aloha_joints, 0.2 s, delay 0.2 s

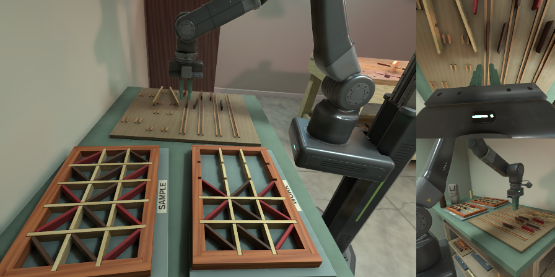R joints -15 41 78 0 61 -94, 594 76 73, 0 0 -100, -95 -32 0, 16. Torso joints 438. Camera 388 796 368, 13 -84 -53, -98 -20 8
[-0.263, 0.715, 1.364, 0.001, 1.063, -1.636, 0.14, 0.438]

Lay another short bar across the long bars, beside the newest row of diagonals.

[-0.134, 0.806, 1.212, 0.002, 1.119, -1.938, 0.14, 0.438]
